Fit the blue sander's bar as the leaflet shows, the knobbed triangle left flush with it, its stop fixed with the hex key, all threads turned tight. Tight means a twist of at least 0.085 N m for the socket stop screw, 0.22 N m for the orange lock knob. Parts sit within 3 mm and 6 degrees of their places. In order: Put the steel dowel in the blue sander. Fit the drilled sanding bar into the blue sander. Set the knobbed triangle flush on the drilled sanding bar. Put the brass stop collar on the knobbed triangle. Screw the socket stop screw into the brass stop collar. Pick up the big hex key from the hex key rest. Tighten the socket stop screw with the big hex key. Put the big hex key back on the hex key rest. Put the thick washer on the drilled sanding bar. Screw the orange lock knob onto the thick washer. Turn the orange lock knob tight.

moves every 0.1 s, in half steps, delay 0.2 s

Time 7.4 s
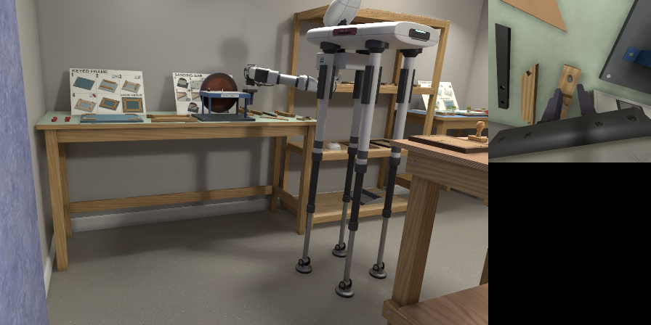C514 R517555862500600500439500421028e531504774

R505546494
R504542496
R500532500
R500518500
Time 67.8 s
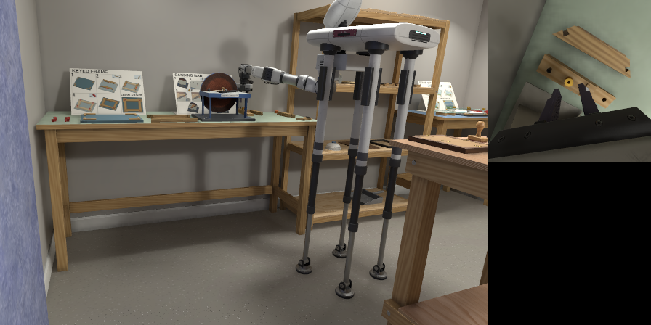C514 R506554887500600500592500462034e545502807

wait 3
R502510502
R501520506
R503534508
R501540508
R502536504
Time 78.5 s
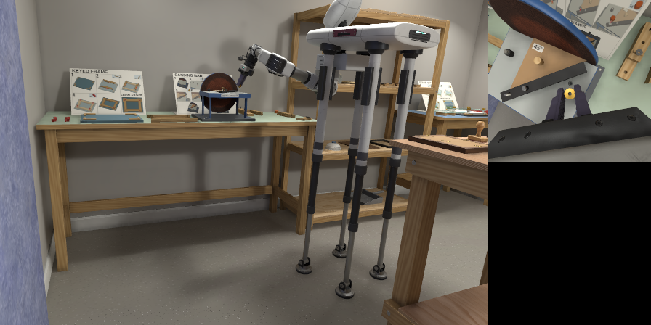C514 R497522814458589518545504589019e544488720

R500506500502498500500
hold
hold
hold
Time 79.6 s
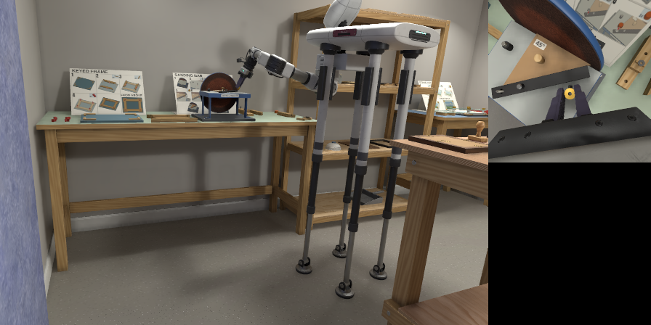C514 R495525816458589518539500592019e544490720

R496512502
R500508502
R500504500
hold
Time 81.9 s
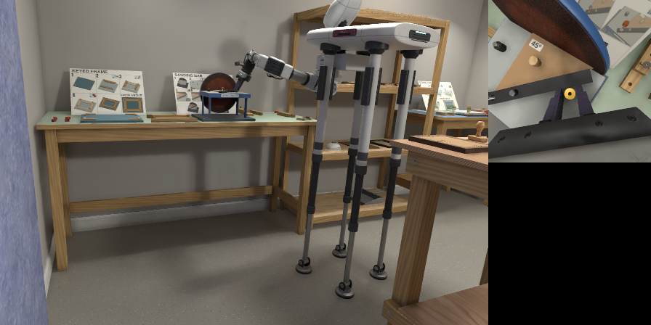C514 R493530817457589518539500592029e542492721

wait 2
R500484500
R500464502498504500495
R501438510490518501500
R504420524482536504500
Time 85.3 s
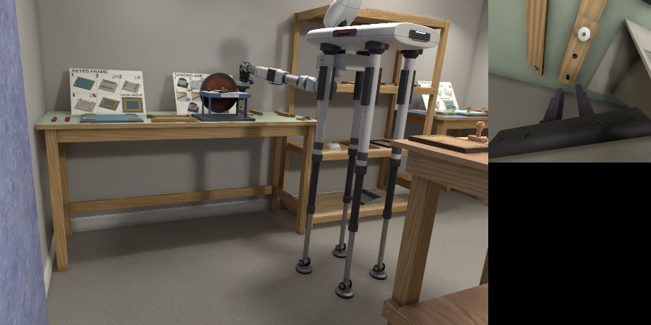C514 R501551900489599508440500420024e552503817

R500500500
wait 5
R502510500
R502524500
R502538502
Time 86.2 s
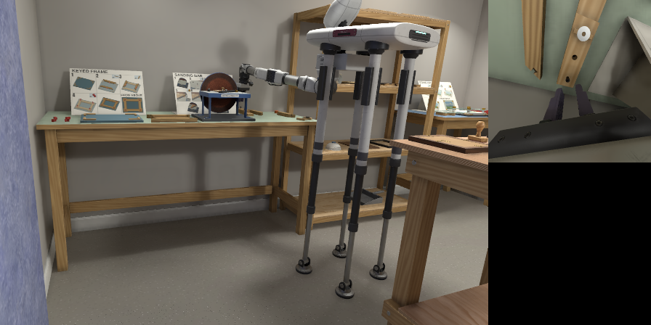C514 R501553900489599508439500421024e552505817

R502542502
R502538500
R500528500
R500514500
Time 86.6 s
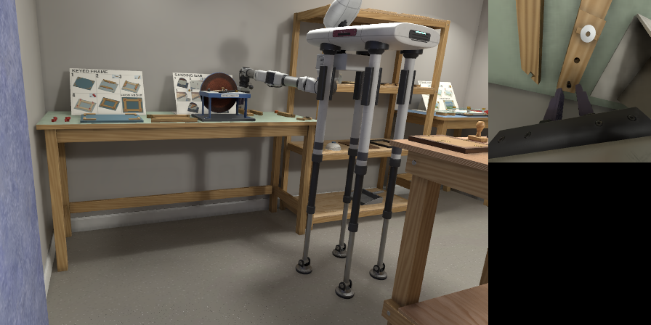C514 R501559900489599508439500421024e551508816

hold
hold
hold
R500500500500500500476
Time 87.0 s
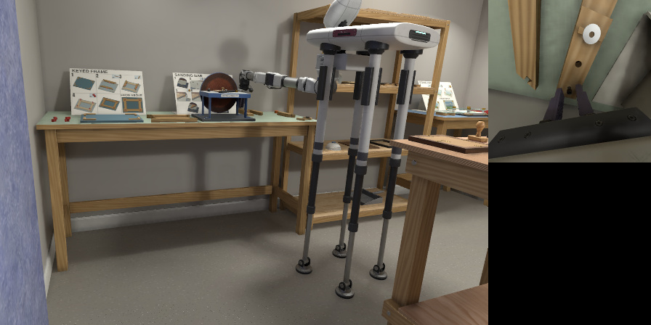C514 R501563900489599508439500421024e550510815

hold
hold
hold
hold
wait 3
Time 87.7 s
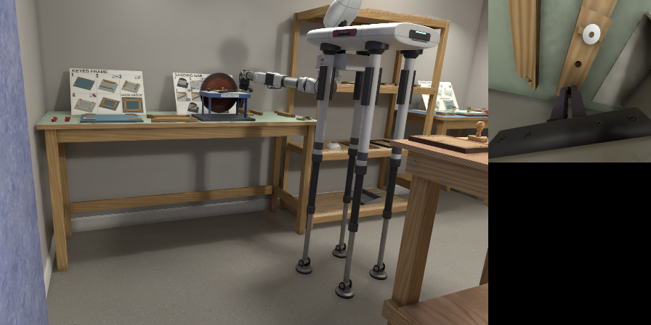C514 R501563900489599508439500421008e550510815

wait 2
R500484500
R500464500500498500500
R502446500502488498500
R502434498504476498500
R505424492505456494500
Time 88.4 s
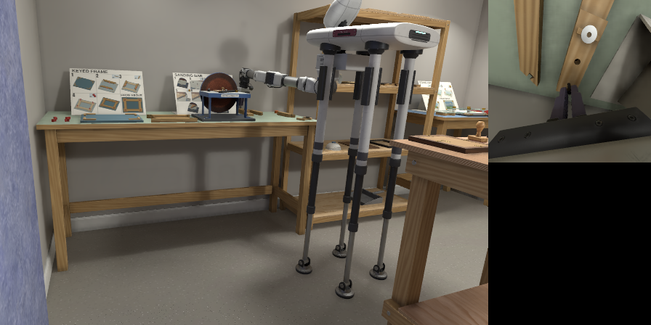C514 R501558900489599508440500420008e550508816

R509416487507438493500
R514418481507430491500
R516428475507428491500
R519438470507426491500
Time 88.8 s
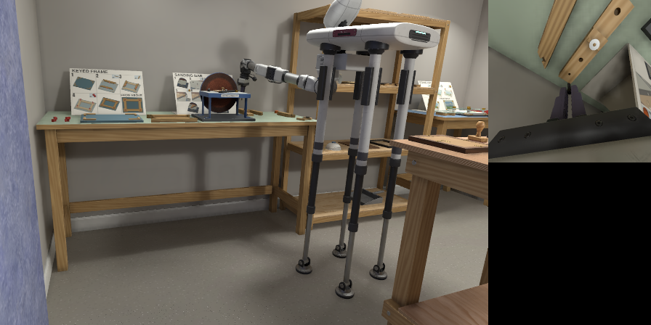C514 R503542898490599509472506404008e551500815

R519446466507426491500
R520452460507426491500
R520458458507426491500
R520462456507426491500
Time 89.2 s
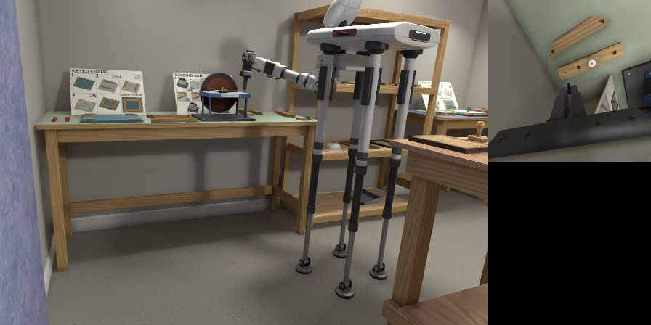C514 R507529891491599509526511404008e547493807

R518466456507426489500e479488450
R516470455505426488500
R512472455505426488500
R513472453505426490500
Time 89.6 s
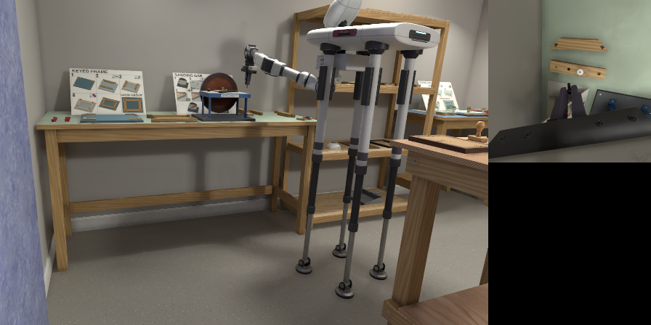C514 R511521882492599510573513433008e542489795

R511474453505426490500
R507476452505426488500
R505476452505426488500
R505476452505426490500
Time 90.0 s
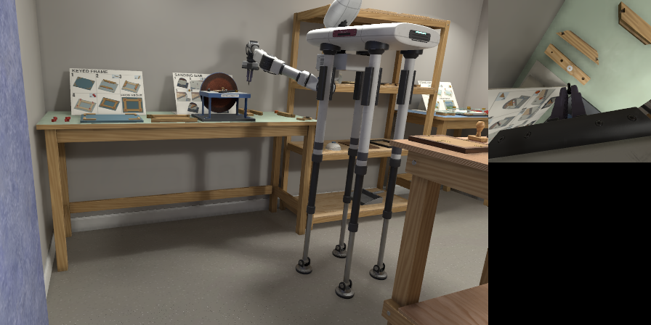C514 R514515872493599511598509481008e539485785

R502476454503426490500
R499476454503426488500
R497476453503426488500
R497476453503426490500
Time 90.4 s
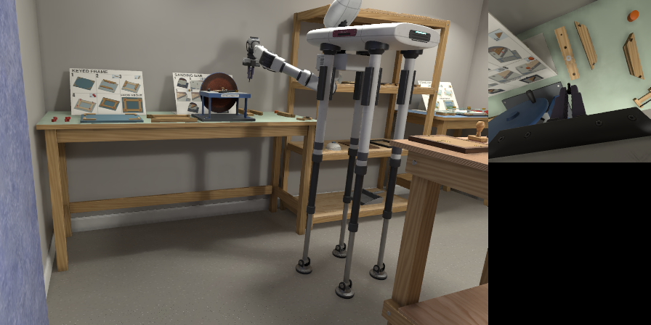C514 R515510862495599511594501535008e538481774

R495474453503426490500
R492476455503426488500
R488476455503426488500
R486476454503426488500
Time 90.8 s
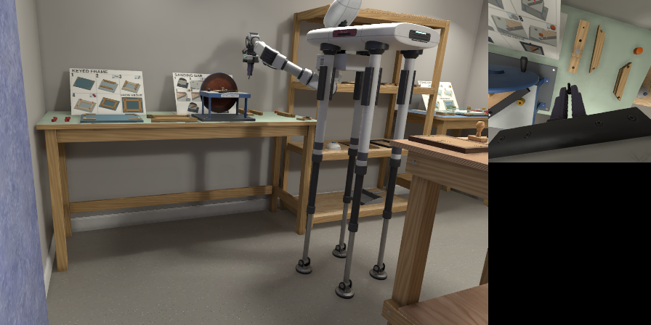C514 R514505852496599511562493579008e539477765

R487476452503426490500
R485478452503426490500e503494466
R481478452501428488500e497508472
R475480451501428488500e501502472
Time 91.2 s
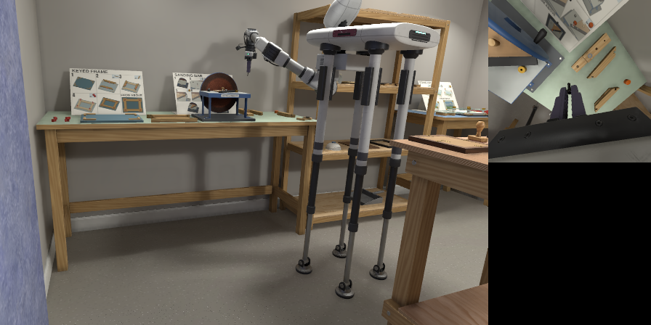C514 R511500842497599512511488599008e541472756

R473482451501426488500
R469484449501426488500
R465488450501426488500
R461502450501426488500e503504474
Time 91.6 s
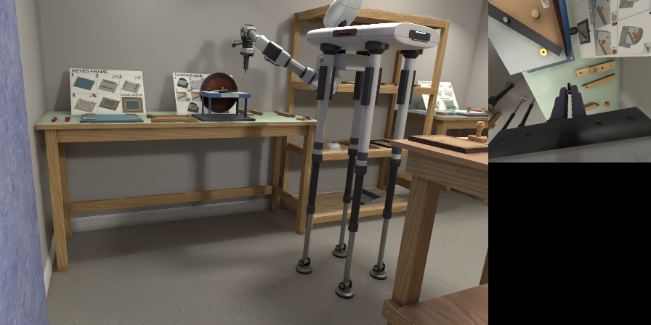C514 R506496832499599513457488590008e542472750

R460516452499428488500e495522473
R462540458499428488500e493524471
R469560471499428490500e497520468
R478574480499432490500
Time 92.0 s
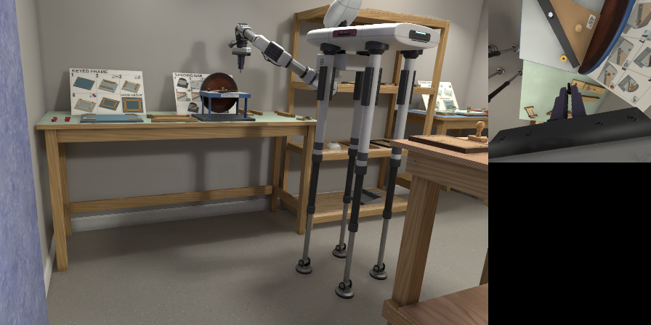C514 R498497821500599513416493554008e543473744

R487576491501442490500
R494564495501462494500
R500546498500482498500
R500522500
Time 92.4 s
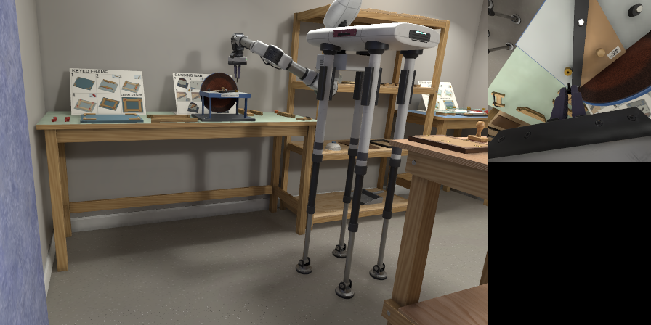C514 R494513817501599514401500511008e542477738

R500508500
hold
hold
hold
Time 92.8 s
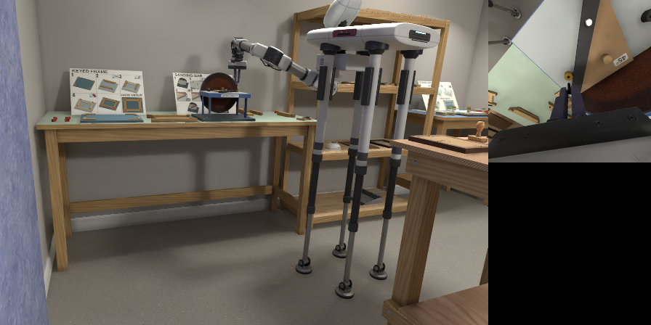C514 R494517817501599514400500507008e541479736

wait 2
R498506496
R497514492500500502500
R497518490500500504500
R499516490500500504500
R500512496
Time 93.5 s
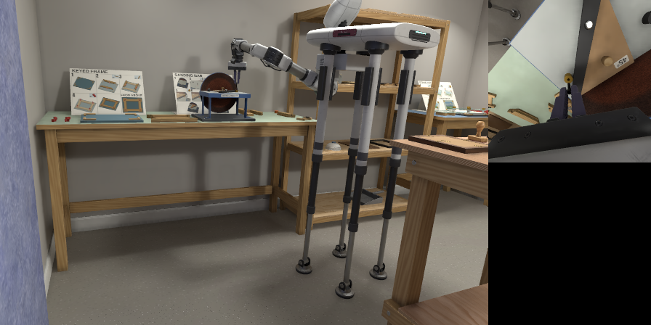C514 R494519816500599514400499507008e541480735

R500510502
R502508504
R502508504
R500508502
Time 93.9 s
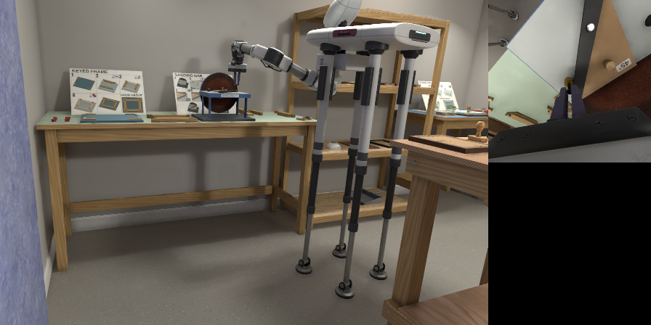C514 R494522816499599514400498507008e542480733

R500508502
R500506500
hold
hold
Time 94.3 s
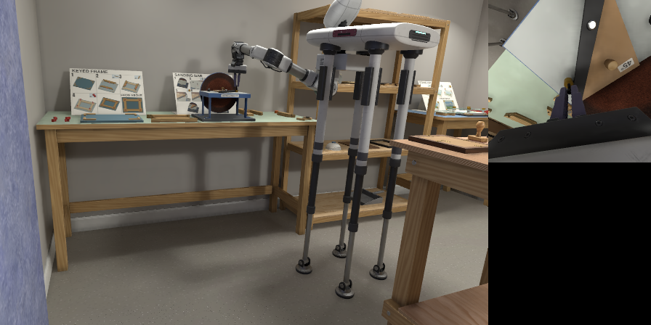C514 R494523816499599514400498507008e541481733

hold
R500510500
R500520500
R500522500
R500518500
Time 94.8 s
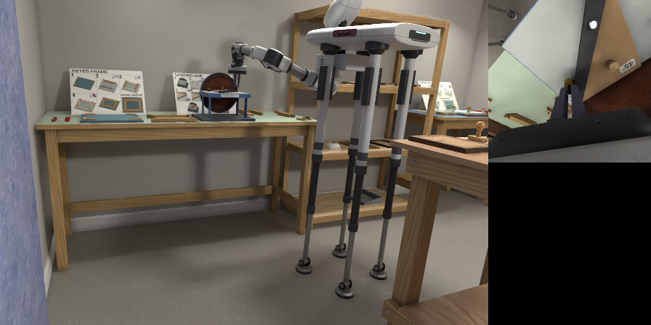C514 R494525816499599514400498507008e541482733

R500510500
hold
hold
R500502500500518500500
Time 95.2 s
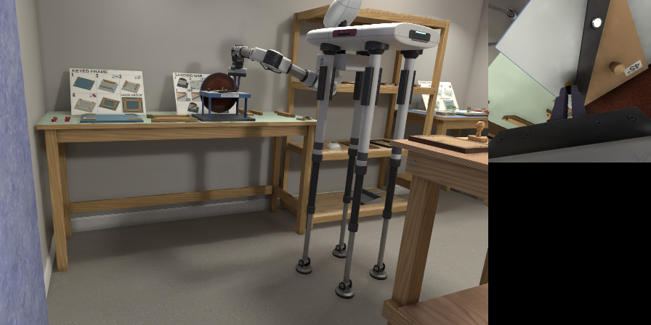C514 R494528816499599514400498507008e541483732

R500502500500538500500
R500502500500560502500
R500502500500576502500
R500502500500586500500
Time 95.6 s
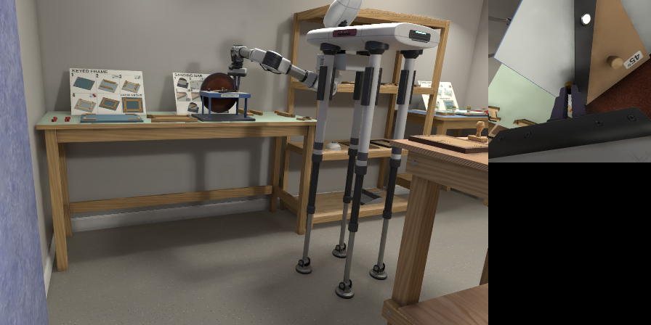C514 R494528816501599514403498525008e540484733

R500502500500584500500
R500502500500570502500
R500502500500550502510
R500502500500528500508
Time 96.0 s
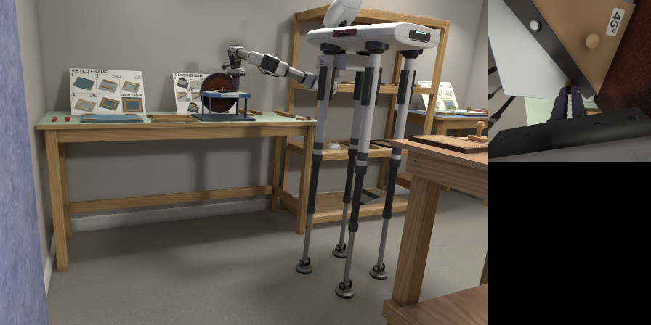C514 R494528816509599511434498575008e538489736

hold
hold
R500500500500494500500
R500498500496466502500
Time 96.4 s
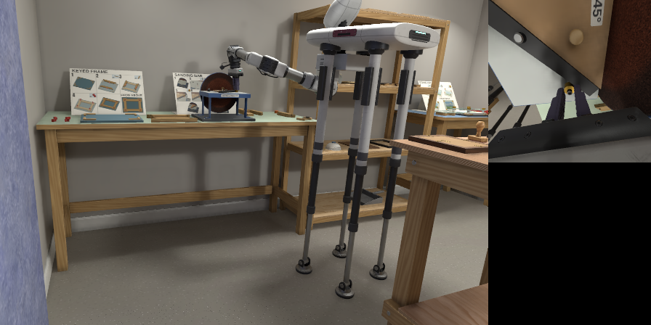C514 R494528816510599509449498586018e537490738

R500498500490436501500e504484502
R500498500488422501500
R498500500488420501500
R498500500490418503500
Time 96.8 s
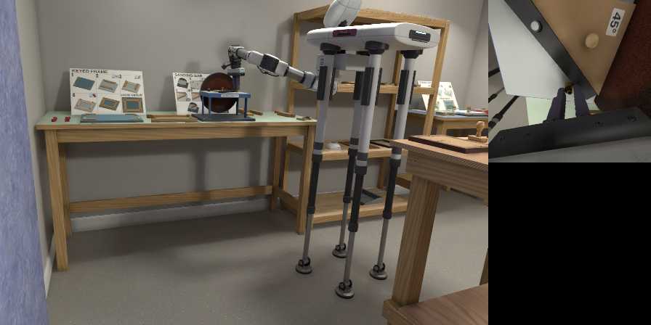C514 R494528816508599508430500571016e537488738

R500500500492418503500
R500498498492418503500
R500498500493424505500
R500500500496452504500
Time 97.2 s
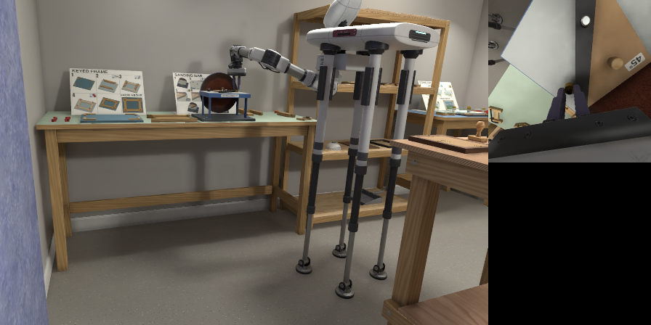C514 R494528816502600503401502511016e539482739

hold
hold
R500500500500500500500
hold
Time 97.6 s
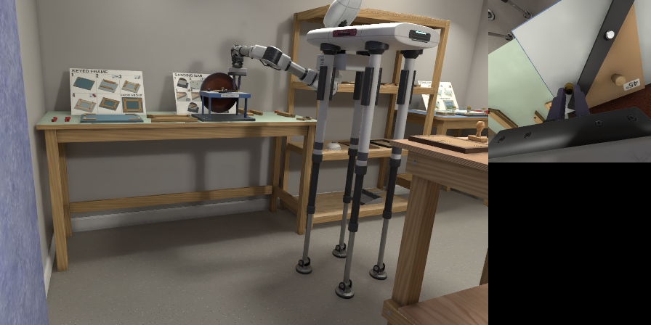C514 R494528816500600500402500482016e541479740

hold
R502500500
R502500500500500500484
hold
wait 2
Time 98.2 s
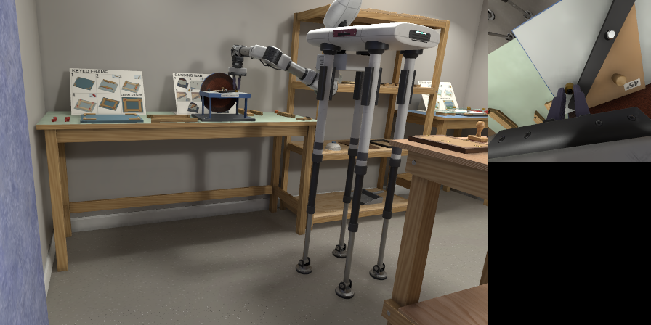C514 R494528816500600500402500482016e541478740

hold
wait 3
R500500500500546500500
R500500500500592500500
R500500500500610500500
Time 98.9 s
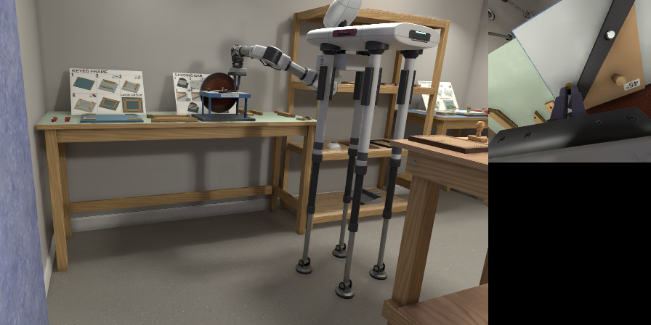C514 R494528816500600500402500482008e541478740

R502500500500610500500
R502500500500610500500
R502500500500610500500
R502500500500612500500e490528499
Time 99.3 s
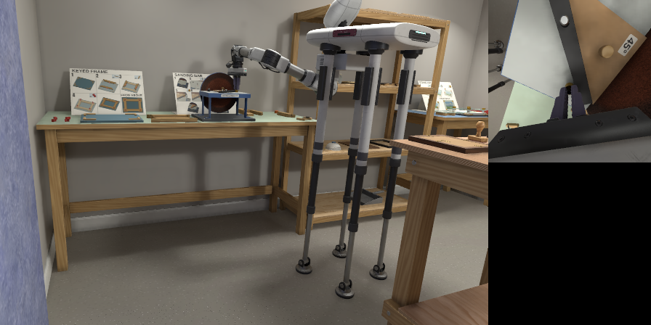C514 R494528816500600500415500553008e539483739

R502500500500612500500
R502500500500612500500
R502500500500610500500
R502500500502610500500
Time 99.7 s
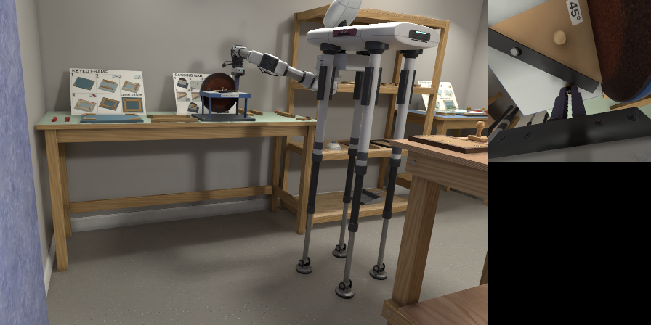C514 R494528816500600500470500595008e537488740

R502500500502612500500e500504496
R502500500500612500500e502494500
R502500500500612500500
R502500500500610500500
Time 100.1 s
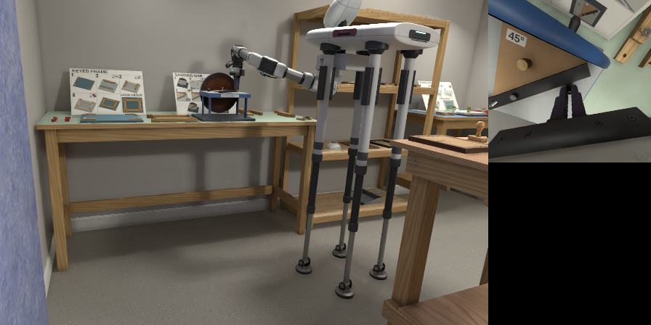C514 R494528816500600500558500582008e536491740

R502500500500610500500e500500500
R502500500500612500500e504488498
R500500500500612500500
R500500500500612500500
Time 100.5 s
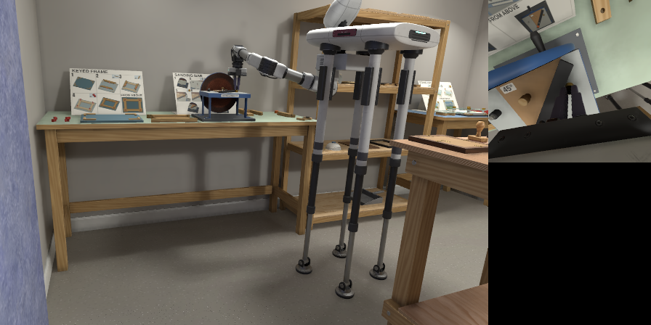C514 R494528816500600500599500514008e536491740

R500500500500610500500e500498502
R500500500500610500500e504488498
R500500500500612500500
R500500500500612500500
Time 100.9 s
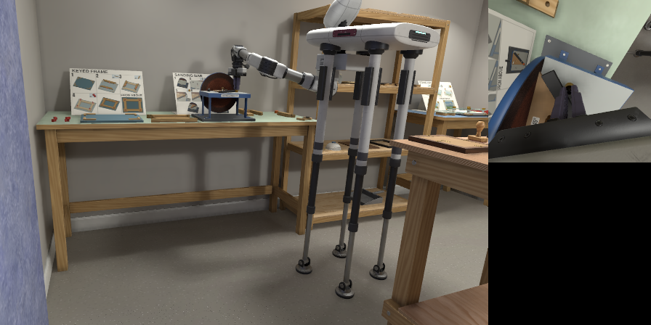C514 R494528816500600500578500437008e536491740

R500500500500610500500e502500496
R500500500500610500500e504488498
R500500500500612500500
R500500500502612500500
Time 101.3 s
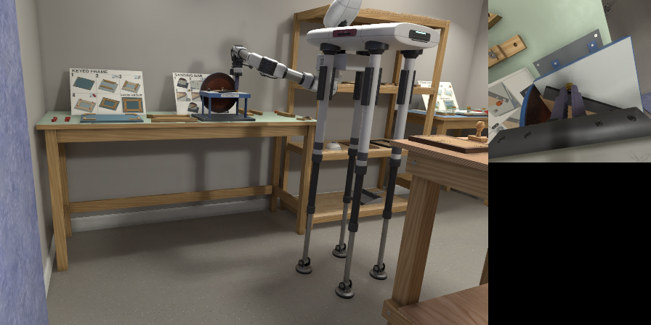C514 R494528816500600500507500400008e536491740

R500500500502604500500
R500500500500566500500
hold
hold
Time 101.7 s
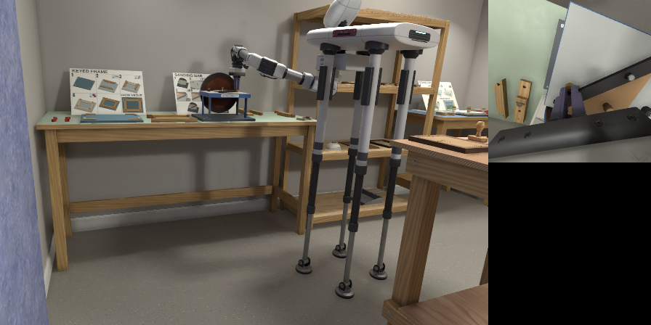C514 R494528816500600500433500425008e535492740

hold
R500500500500500500512
hold
hold
hold
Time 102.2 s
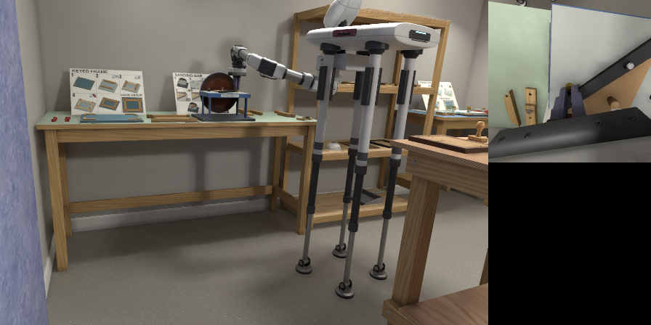C514 R494528816500600500426500433008e535493740

hold
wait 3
R502482500
R506464501500502502500
R522450502500508502500
